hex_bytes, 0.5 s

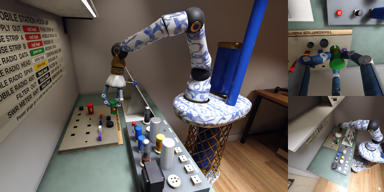R -141 323 631, -14 98 -15, -27 -18 -95, 28, tips 0 -21 146, 20 12 146, -18 11 146. Base. Camera 497, 1 40 92, 100 -3 0

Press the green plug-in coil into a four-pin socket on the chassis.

DED7B772B825818807E89800800800800800800800800800800800800
